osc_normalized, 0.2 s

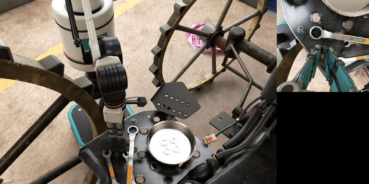R 698 -129 35, 0 0 -100, 83 -56 0, 20. Camera 1165 -289 816, -57 29 -77, 45 89 0

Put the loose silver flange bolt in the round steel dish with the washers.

[0.068, 0.074, 0.193, -0.001, -0.002, 0.112, 1.00]
